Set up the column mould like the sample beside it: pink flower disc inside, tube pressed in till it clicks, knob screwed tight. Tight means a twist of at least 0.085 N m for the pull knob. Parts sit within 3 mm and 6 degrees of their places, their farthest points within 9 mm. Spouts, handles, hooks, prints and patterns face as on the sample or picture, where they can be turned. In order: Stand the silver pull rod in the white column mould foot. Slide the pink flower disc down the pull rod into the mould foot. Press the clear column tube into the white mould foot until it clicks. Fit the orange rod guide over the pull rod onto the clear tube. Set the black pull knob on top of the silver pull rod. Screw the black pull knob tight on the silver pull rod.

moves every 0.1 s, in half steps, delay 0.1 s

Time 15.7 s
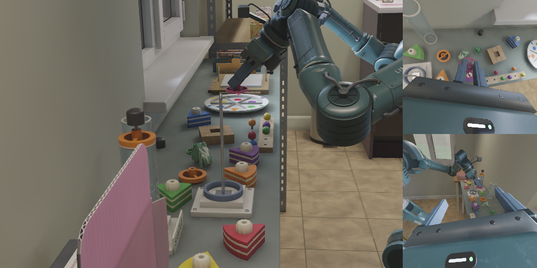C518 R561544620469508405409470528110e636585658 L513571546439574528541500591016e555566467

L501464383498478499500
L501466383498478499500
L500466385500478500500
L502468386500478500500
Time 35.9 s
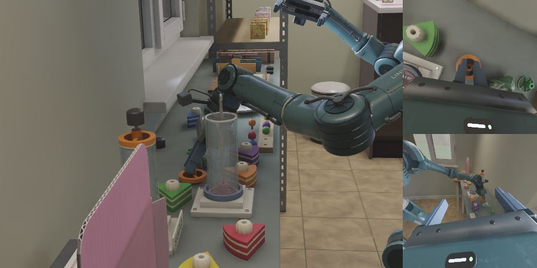C518 R561544620469508405409470528110e636585658 L487614529450587496493501600015e556571469

hold
hold
L503458499
L508416498e488464489
L523396492
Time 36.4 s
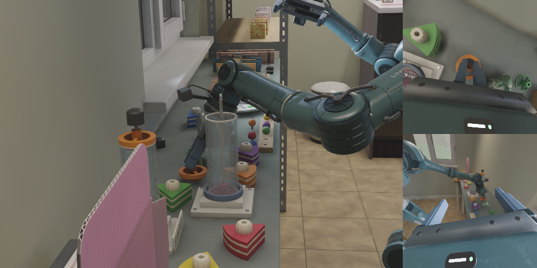C518 R560544620469508405409470528110e636585658 L487608529450586496493500600014e556571469

L541406488500502500500
L555414482500508500500
L561418478500514500500
L566422474499522497500
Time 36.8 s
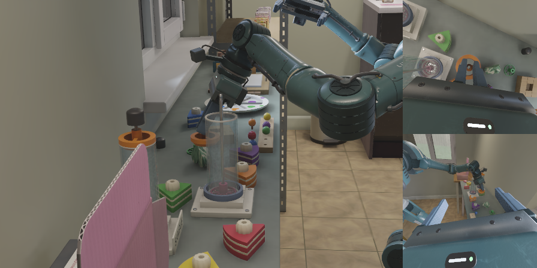C518 R561544620469508405409470528110e636586658 L496589526449586498497500600014e555563463

L566424470499530497500
L564424464500534500500
L560424460500534500500
L551424452500534500500
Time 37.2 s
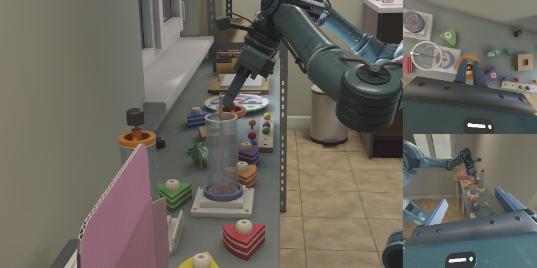C518 R561544620469508405409470528110e636586658 L509573520450586508517500599014e560556452

L542426443500534500500
L528434431500536500500
L510442422501534498500
L484462415501528498500
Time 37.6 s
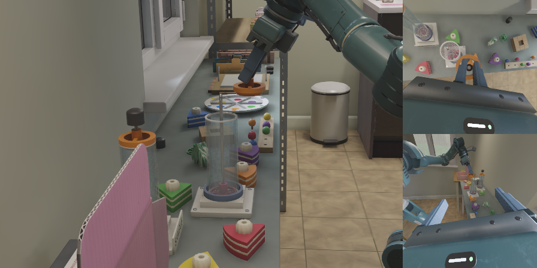C518 R561544620469508405409470528110e636586658 L517559507454586520541500591014e570547438

L466482419500522500500
L472496446499514502500
L489498478
hold
